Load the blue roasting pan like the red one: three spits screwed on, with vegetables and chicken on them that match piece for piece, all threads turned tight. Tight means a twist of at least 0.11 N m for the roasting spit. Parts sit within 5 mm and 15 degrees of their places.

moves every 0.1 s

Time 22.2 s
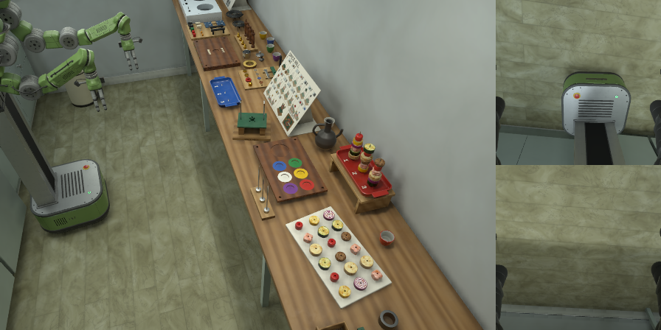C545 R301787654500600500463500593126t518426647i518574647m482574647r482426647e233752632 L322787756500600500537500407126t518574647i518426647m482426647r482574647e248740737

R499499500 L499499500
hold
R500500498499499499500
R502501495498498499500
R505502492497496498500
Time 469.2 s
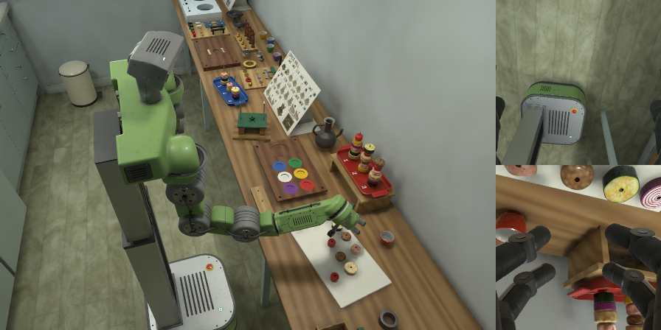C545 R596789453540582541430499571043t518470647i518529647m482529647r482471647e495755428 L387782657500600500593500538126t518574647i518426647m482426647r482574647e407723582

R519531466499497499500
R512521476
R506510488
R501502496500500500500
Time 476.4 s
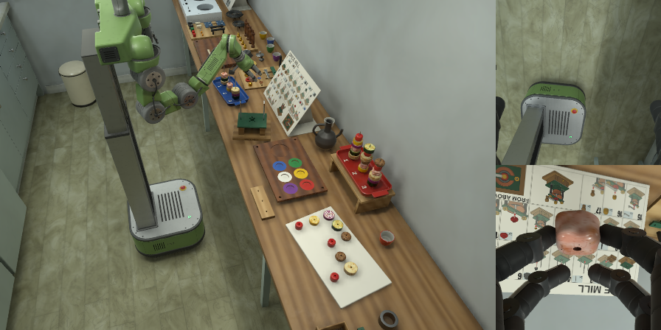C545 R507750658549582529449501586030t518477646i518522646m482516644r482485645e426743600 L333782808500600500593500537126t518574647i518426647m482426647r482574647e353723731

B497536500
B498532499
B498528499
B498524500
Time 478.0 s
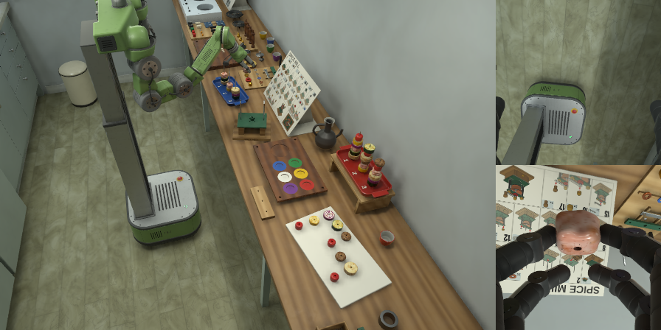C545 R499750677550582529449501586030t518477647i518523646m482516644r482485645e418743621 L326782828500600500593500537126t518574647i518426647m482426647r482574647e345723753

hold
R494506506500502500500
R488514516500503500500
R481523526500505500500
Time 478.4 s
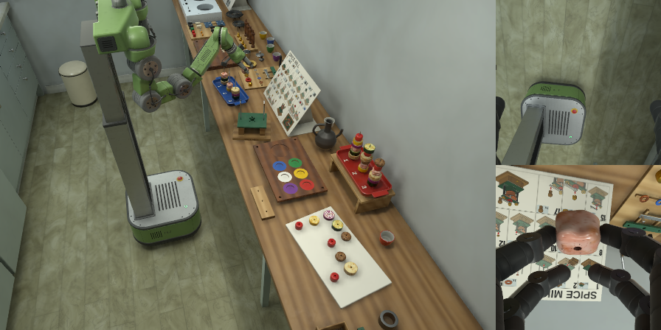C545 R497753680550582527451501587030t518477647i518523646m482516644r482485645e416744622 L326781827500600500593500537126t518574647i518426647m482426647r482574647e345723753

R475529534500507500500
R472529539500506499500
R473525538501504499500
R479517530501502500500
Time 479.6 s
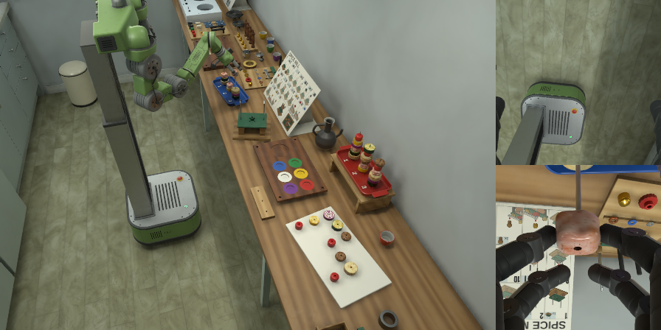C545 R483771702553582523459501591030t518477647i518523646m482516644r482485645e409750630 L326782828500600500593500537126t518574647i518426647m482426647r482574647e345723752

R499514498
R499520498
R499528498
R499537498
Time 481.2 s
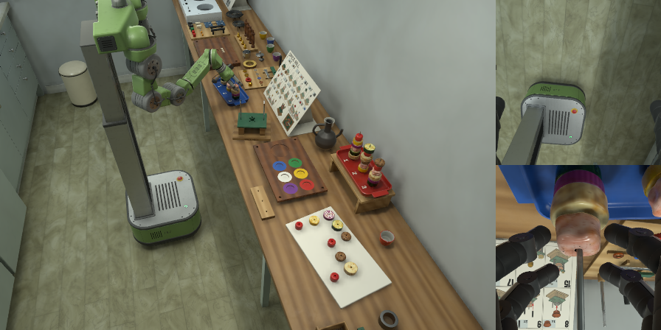C545 R483794702553582523459501591042t518471647i518529647m482526646r482474646e406758626 L326782828500600500593500537126t518574647i518426647m482426647r482574647e345723753

Rr500497500
hold
hold
R489494494r500499500
R477488488500501500500t500498499i500502499m500503500r500497500
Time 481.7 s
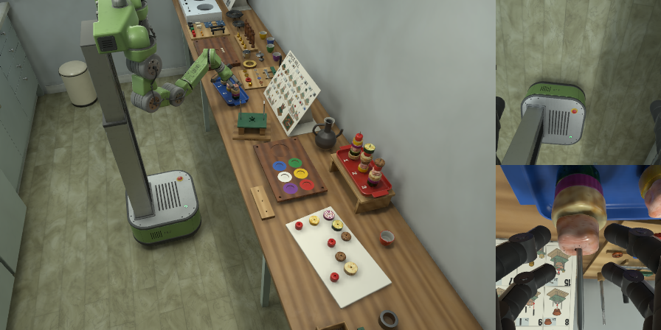C545 R480792701553582523459501591042t518471647i518529647m482528646r482471646e405759625 L326782828500600500593500537126t518574647i518426647m482426647r482574647e345723752

R468481477500502500500t500496499i500504499m500505500r500495500
R469474466500505500500t500497500i500504500r500496500
R493471457500510500500
R522472451500515500500
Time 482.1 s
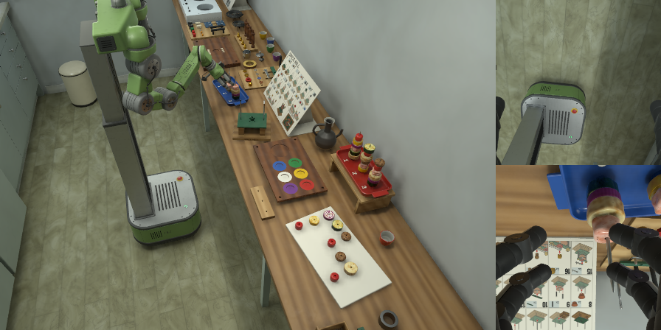C545 R473781686555581518469500595050t518467647i518533647m482533646r482467646e398758615 L326782827500600500593500537126t518574647i518426647m482426647r482574647e345723753

R536473448499517501500
R539473448499518501500
R538472448499518500500
R537473448499518500500e516490503
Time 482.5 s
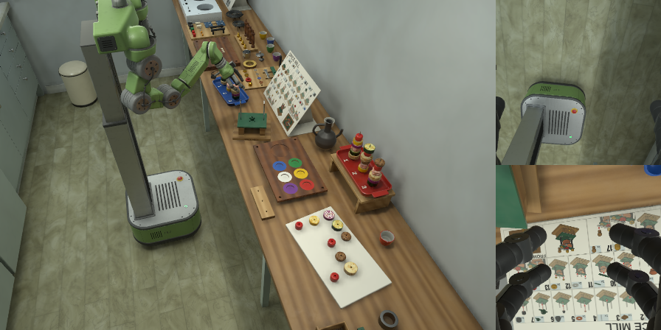C545 R489770664557582503494500600050t518467647i518533647m482533646r482467646e402753614 L326782828500600500593500537126t518574647i518426647m482426647r482574647e345723753

R537472447500518500500e523495505 Le500500500
R537471447500518499500e525494506
R535473449499517499500e526488503
R533475453499516500500
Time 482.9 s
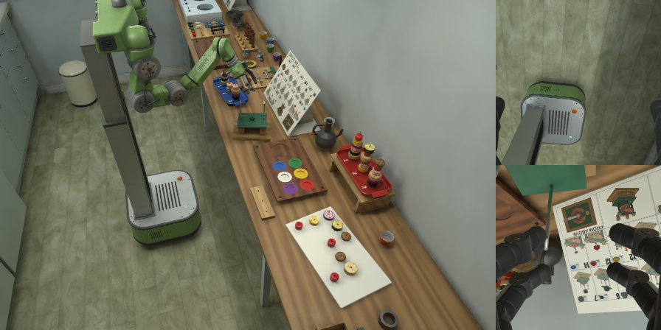C545 R502760644556582491516500599050t518467647i518533647m482533646r482467646e412750615 L326782828500600500593500537126t518574647i518426647m482426647r482574647e345722753

R525481463499513500500
R517486474500509499500
R508492486
hold
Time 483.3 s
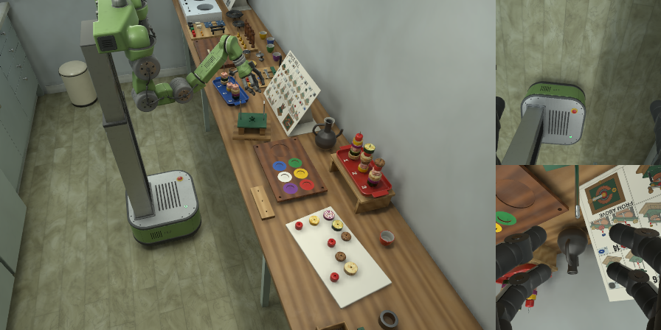C545 R510754632555582483529500596050t518467647i518533647m482533646r482467646e419745614 L326782828500600500593500537126t518574647i518426647m482426647r482574647e345722753

hold
hold
hold
B500496500
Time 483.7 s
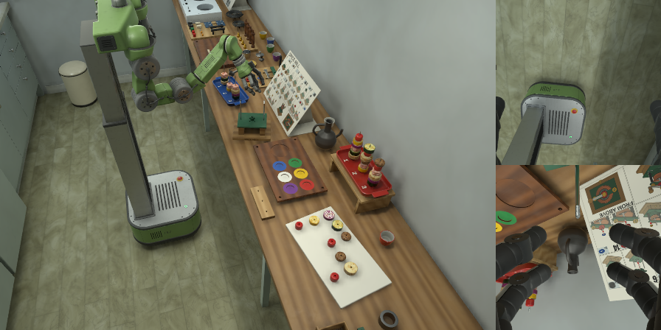C545 R510754632555582483529500596050t518467647i518533647m482533646r482467646e419746614 L326782828500600500593500537126t518574647i518426647m482426647r482574647e345722753

B501489500
B502481500
B503473501
B503466501
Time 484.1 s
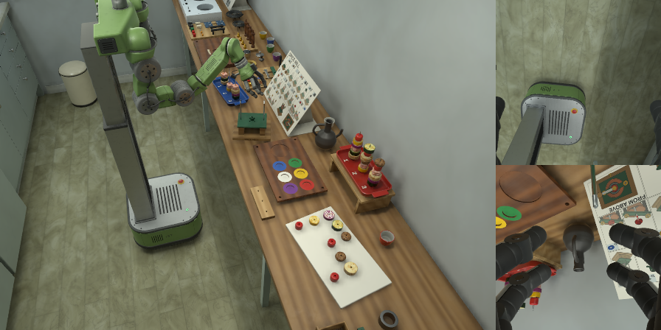C545 R513753626555582483529500596050t518467647i518533647m482533646r482467646e421746607 L328782821500600500593500537126t518574647i518426647m482426647r482574647e348722745

B504459500
B505453500
B505447501
B505442501
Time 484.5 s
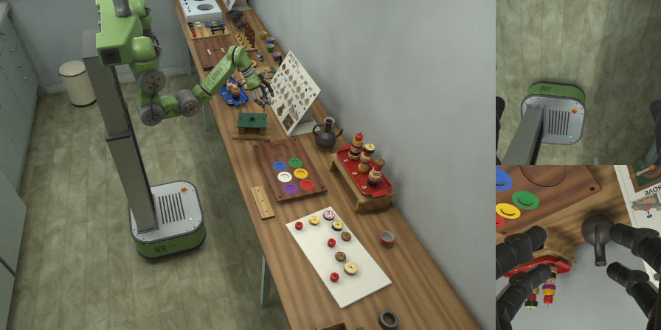C545 R521754604555582483529500596050t518467647i518533647m482533646r482467646e429746589 L337782799500600500593500537126t518574647i518426647m482426647r482574647e355722727

B506438501
B507435501
B507432501
B506430500
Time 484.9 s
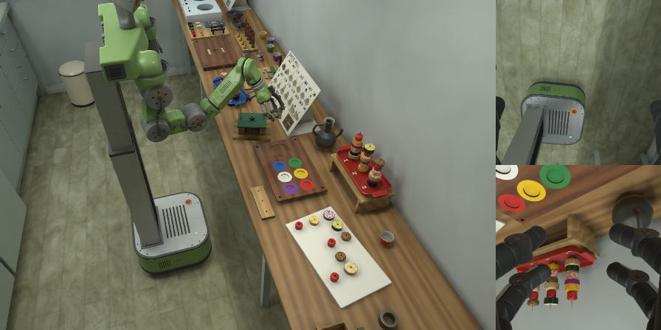C545 R532754578555582483529500596050t518467647i518533647m482533646r482467646e439746563 L347782772500600500593500537126t518574647i518426647m482426647r482574647e365722700

B506429501
B507429501
B507430501
B506432501
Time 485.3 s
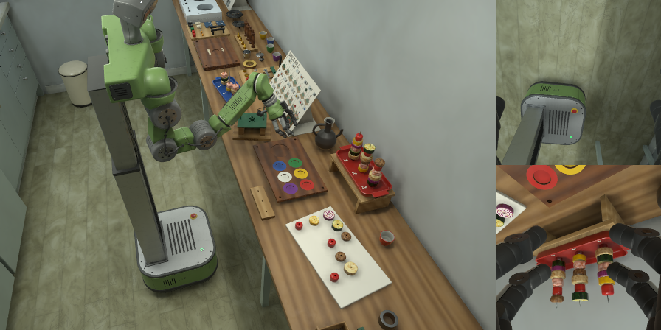C545 R542754553555582483528500596050t518467647i518533647m482533646r482467646e451746534 L356782746500600500593500537126t518574647i518426647m482426647r482574647e376722672

B506435501
B506438500
B506442500
B505447501
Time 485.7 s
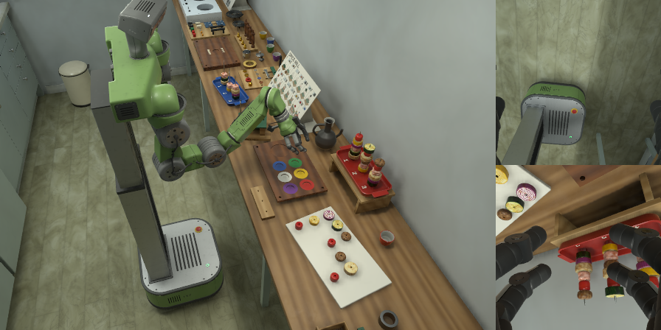C545 R554754525555582484528500596050t518467647i518533647m482533646r482467646e461746509 L367781718500600500593500537126t518574647i518426647m482426647r482574647e386722646

B504453501
B504460501
B503466500
B503473500
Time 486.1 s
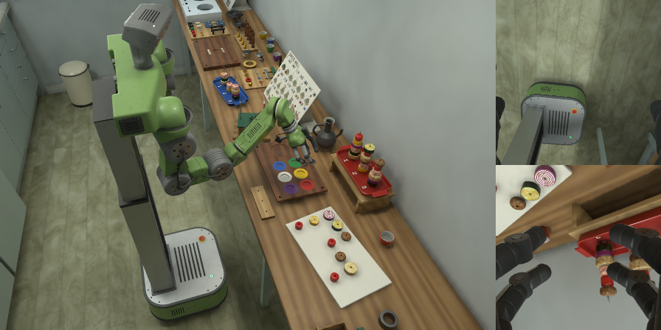C545 R560754509555582484528500596050t518467647i518533647m482533646r482467646e468746492 L373781702500600500593500538126t518574647i518426647m482426647r482574647e392722629

B502481500
B501489500
hold
hold
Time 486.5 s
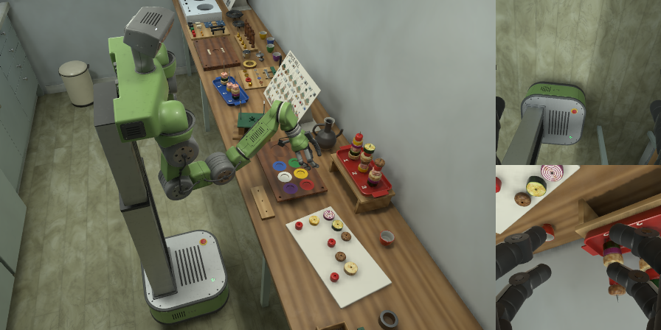C545 R562754505555582484528500596050t518467647i518533647m482533646r482467646e470746486 L375781698500600500593500538126t518574647i518426647m482426647r482574647e395722624

R502506490500503500500 B500500500
R508516475500507500500
R516526458500512500500
R520533447500515500500
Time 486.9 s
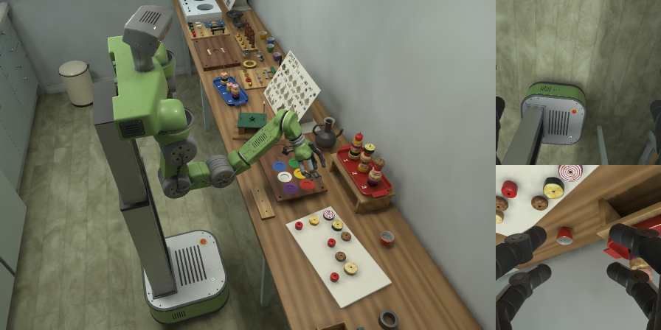C545 R566762493552582476541500591050t518467647i518533647m482533646r482467646e471748484 L375782699500600500593500538126t518574647i518426647m482426647r482574647e395722624

R520535444500516500500
R519535445500516499500
R519535446500517499500
R519534446500517499500
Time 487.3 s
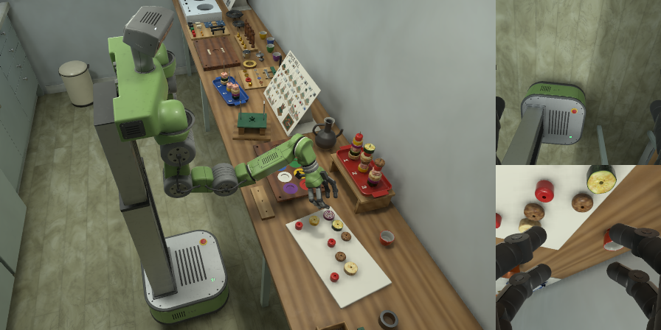C545 R573776472546582466559500581050t518467647i518533647m482533646r482467646e474752478 L375782699500600500593500538126t518574647i518426647m482426647r482574647e395722624

R520535445500517499500
R520535444500516499500
R520535444500516500500
R519533448500516500500
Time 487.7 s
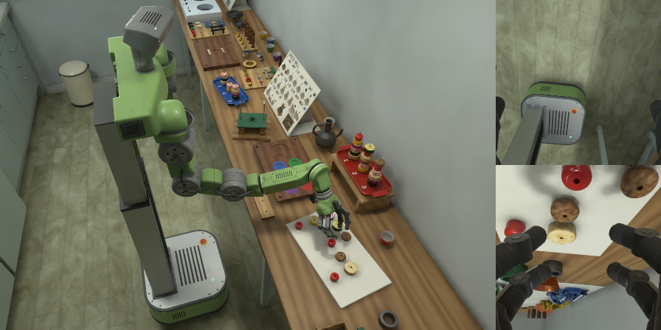C545 R581791448536582456577500564050t518467647i518533647m482533646r482467646e483753472 L375782699500600500593500538126t518574647i518426647m482426647r482574647e395722624

R515526459499512499500
R510517473499508499500
R504508486500504499500
hold
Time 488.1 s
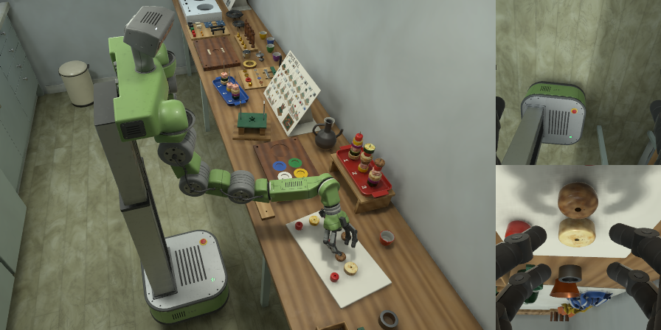C545 R586800435530582451585500552050t518467647i518533647m482533646r482467646e490752468 L375782699500600500593500538126t518574647i518426647m482426647r482574647e395722624

hold
hold
hold
hold
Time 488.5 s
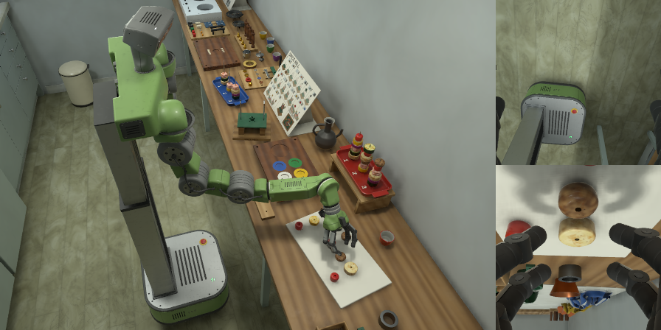C545 R586799435530582451585500553050t518467647i518533647m482533646r482467646e490752468 L375782699500600500593500538126t518574647i518426647m482426647r482574647e395722624

hold
R500500499
R500500499
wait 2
R502506495
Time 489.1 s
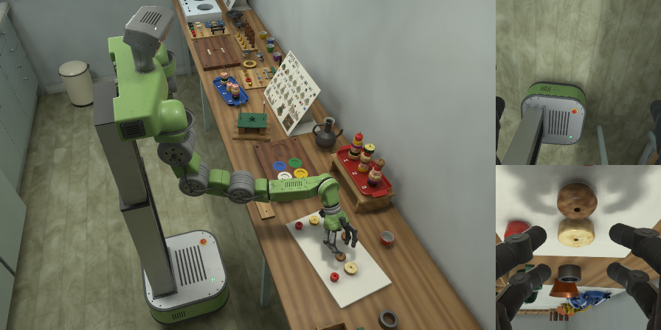C545 R586800435530582451585500553050t518467647i518533647m482533646r482467646e490752468 L375782699500600500593500538126t518574647i518426647m482426647r482574647e395722624

R504513491
R503519491
R502522494t500503500i500497500m500498500r500502500
R501521497t500508500i500491500m500492500r500508500
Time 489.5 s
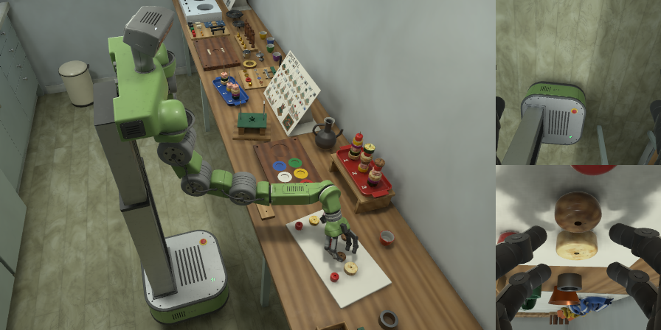C545 R588807432530582451585500553049t518468647i518532647m482533646r482467646e492753467 L375782699500600500593500538126t518574647i518426647m482426647r482574647e395722624

R500516499t500512500i500488500m500488500r500512500
R499508499t500502500i500497500m500497500r500502500
R499503499t500504499i500493498m500496499r500504499
R499501499
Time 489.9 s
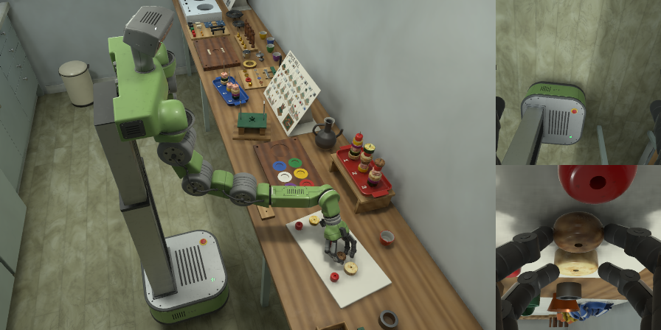C545 R588811432530582451585500553038t518474647i518527647m482525646r482475646e492754467 L375782699500600500593500538126t518574647i518426647m482426647r482574647e395722624

Rt500507499i500491498m500494499r500506499
Rt500507498
hold
R499498499
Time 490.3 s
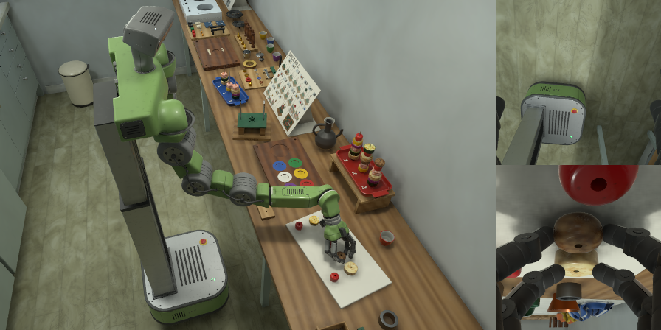C545 R588812432530582451585500553035t518475647i518526647m482520645r482480645e492754467 L375782699500600500593500538126t518574647i518426647m482426647r482574647e395722624

R499487499
R498474503
R492465518500495500500
R484462534500490500500
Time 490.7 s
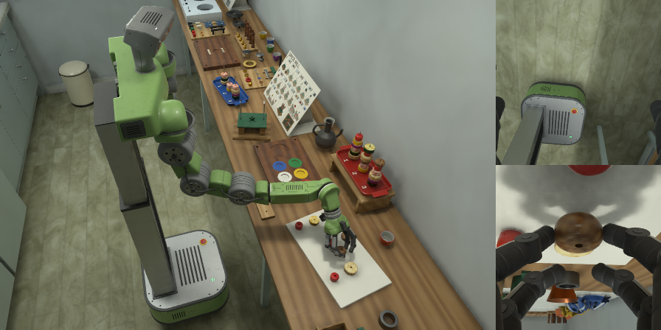C545 R587802436532582452583500555035t518475646i518526647m482519645r482480645e489753468 L375782699500600500593500538126t518574647i518426647m482426647r482574647e395722624

R478463545500486500500
R476466551500484500500
R476469553500484501500
R476470553500484501500
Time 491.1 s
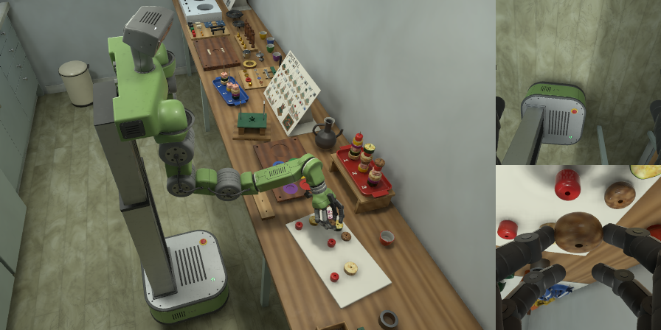C545 R577787458542582460569500573035t518475646i518526647m482519645r482481645e477755474 L375782699500600500593500538126t518574647i518426647m482426647r482574647e395722624

R476470553500484501500e479500512
R476469553500484501500e483499511
R475469553501484501500
R475468554501484501500
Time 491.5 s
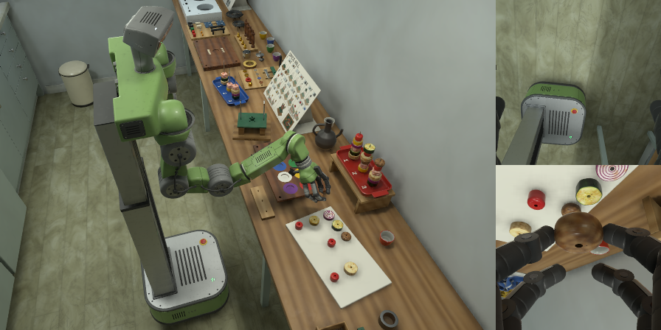C545 R568774482550582471550500587035t518475646i518526647m482519645r482481645e469754479 L375782699500600500593500538126t518574647i518426647m482426647r482574647e395722624

R475469554500484500500
R475469554500483500500
R476470552501484501500
R478472548501485501500
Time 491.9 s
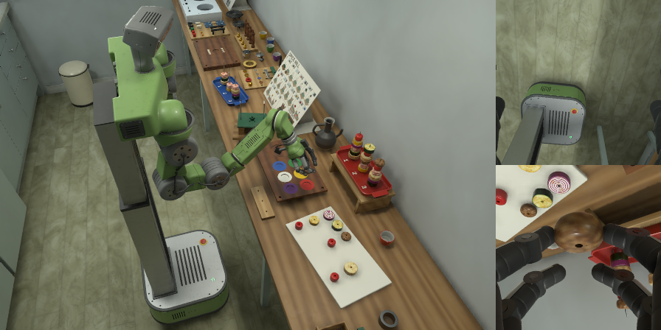C545 R558760505556582484527500596035t518475646i518526647m482519645r482481645e465750484 L375782699500600500593500538126t518574647i518426647m482426647r482574647e395722624

R483478537500488501500
R489485524500492501500e502496510 Le500499501
R494492513501496500500
hold
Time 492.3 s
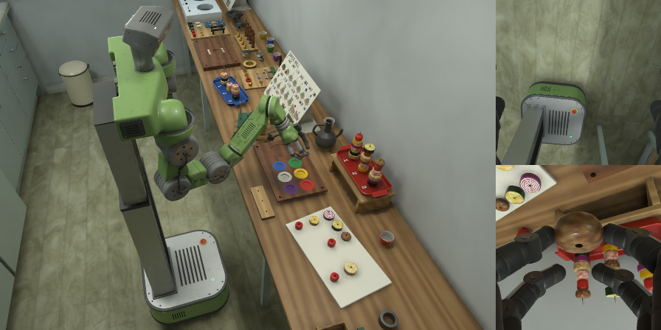C545 R553754518557582491515500599035t518475646i518526647m482519645r482481645e465747488 L375782699500600500593500538126t518574647i518426647m482426647r482574647e395722624

hold
hold
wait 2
R499499499
hold
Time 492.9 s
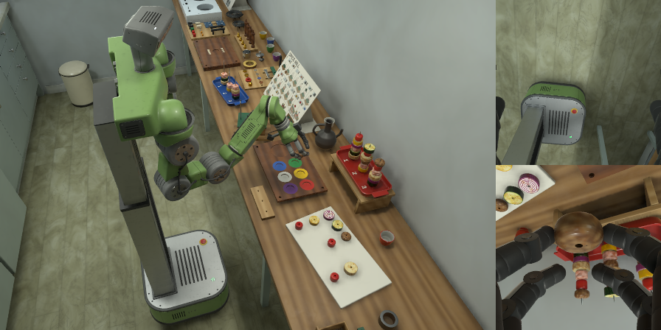C545 R553754518557582491515500599035t518475646i518526647m482519645r482481645e465747488 L375782699500600500593500538126t518574647i518426647m482426647r482574647e395722624

R499499498
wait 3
B500501500
B500504500
B499509500
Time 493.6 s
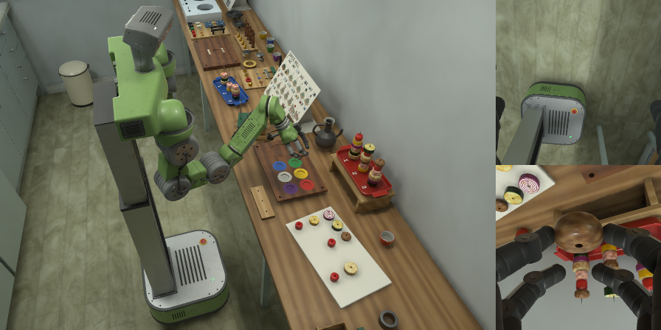C545 R552754518557582491515500599035t518475646i518526647m482519645r482481645e465747489 L375781699500600500593500538126t518574647i518426647m482426647r482574647e395722625

B499515500
B499520499
B498525499
B498529499
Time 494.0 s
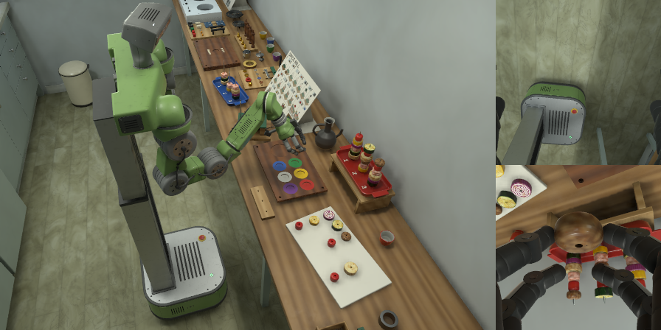C545 R550754524557582491515500599035t518475646i518526647m482519645r482481645e462747496 L373781705500600500593500537126t518574647i518426647m482426647r482574647e392722632

B498533500
B497537500
B497540499
B497544499
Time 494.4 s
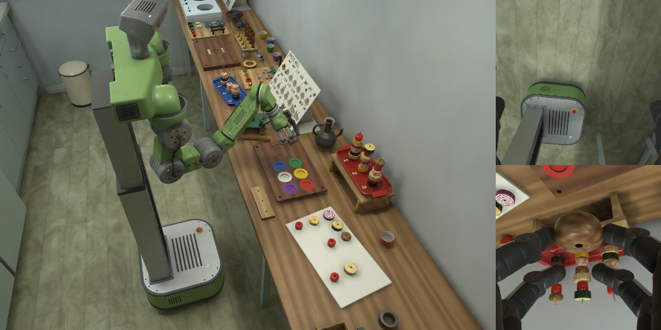C545 R544754540557582491515500599035t518475646i518526647m482519645r482481645e456747511 L367782722500600500593500537126t518574647i518426647m482426647r482574647e386722647

B497548499
B496551499
B496553499
B496555499
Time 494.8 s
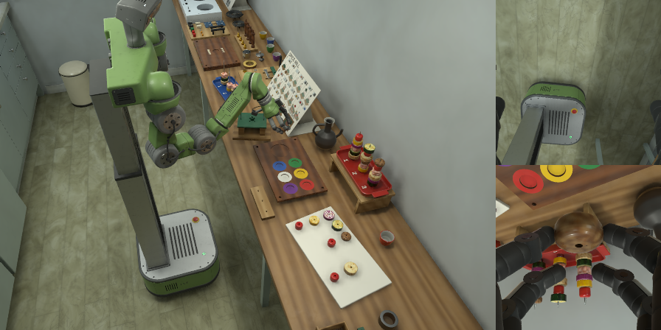C545 R536754561557582491516500599035t518475646i518526647m482519645r482481645e449747531 L360782743500600500593500537126t518574647i518426647m482426647r482574647e379722668

B496557499
B496559498
B496560498
B496560499
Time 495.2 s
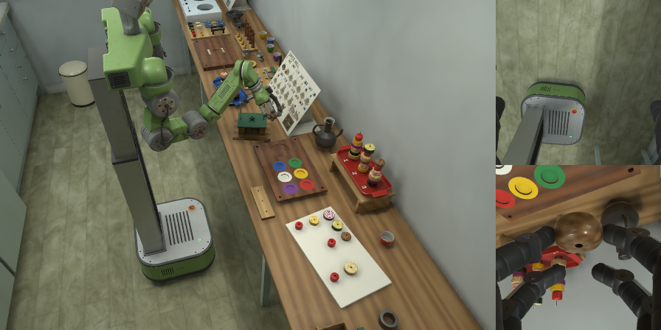C545 R528754584557582491516500599035t518475646i518526647m482519645r482481645e440747555 L352782767500600500593500537126t518574647i518426647m482426647r482574647e371722692

B495560499
B495560499
B496559499
B496558499
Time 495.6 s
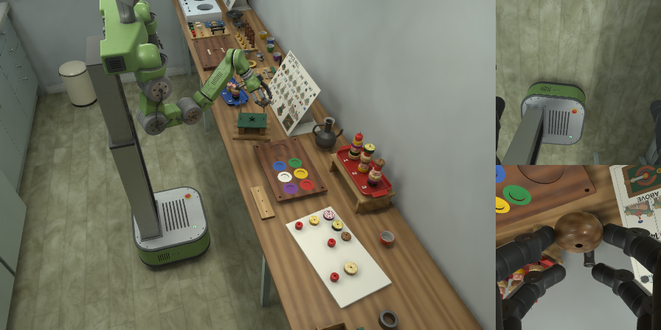C545 R520754605557582491516500599035t518475646i518526647m482519645r482481645e431747579 L344782788500600500593500536126t518574647i518426647m482426647r482574647e362722716

B496557499
B496555499
B497552499
B497549499
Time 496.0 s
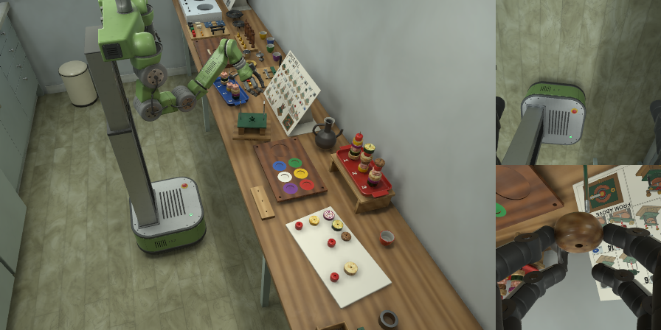C545 R510753631557582490517500599035t518475646i518526647m482519645r482481645e422747602 L336782814500600500593500536126t518574647i518426647m482426647r482574647e355722739

B497546499
B496544499
B497540499
B497536499
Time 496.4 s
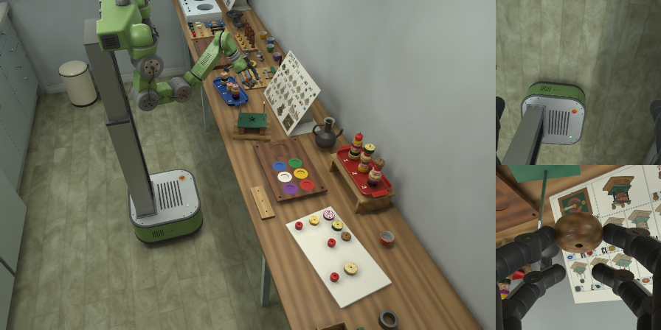C545 R504754648557582490517500599035t518475646i518526647m482519645r482481645e416747620 L330782832500600500593500536126t518574647i518426647m482426647r482574647e348722757

B498532499
B498527499
B499522500
B499517500
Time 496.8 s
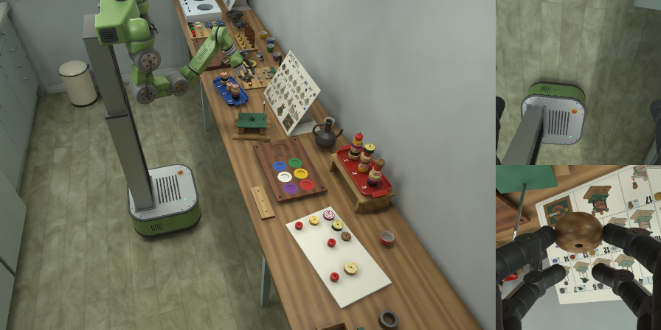C545 R500753660557582490517500599035t518475646i518526647m482519645r482481645e412747631 L326782844500600500593500536126t518574647i518426647m482426647r482574647e345722768

B499513500
B499508499
hold
hold
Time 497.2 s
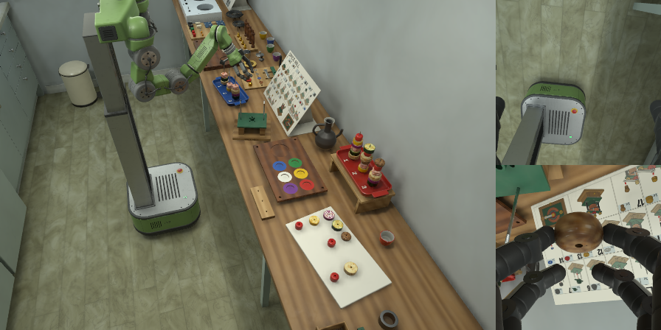C545 R499753663557582490517500598035t518475646i518526647m482519645r482481645e410747635 L325782848500600500594500535126t518574647i518426647m482426647r482574647e344722772

hold
hold
hold
hold
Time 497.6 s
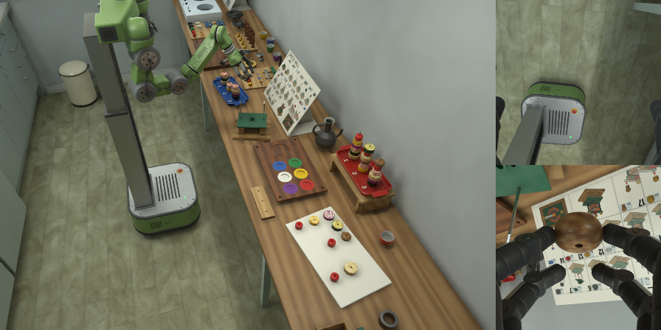C545 R499754662557582490517500598035t518475646i518526647m482519645r482481645e410747635 L326781847500600500594500535126t518574647i518426647m482426647r482574647e344722772

hold
hold
hold
hold
